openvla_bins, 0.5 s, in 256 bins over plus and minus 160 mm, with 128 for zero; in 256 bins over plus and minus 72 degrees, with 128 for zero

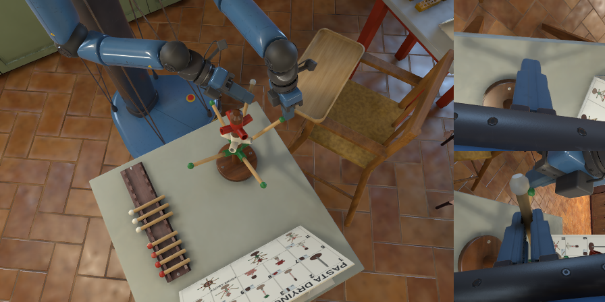R 55 -145 955, 83 42 37, 37 9 -93, 11. L 176 -105 997, 22 53 82, 39 72 -57, 0. Base. Camera 1859, -3 -38 -93

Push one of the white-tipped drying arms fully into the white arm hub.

128 128 128 128 128 128 24 123 132 129 128 128 128 0 128 128 128
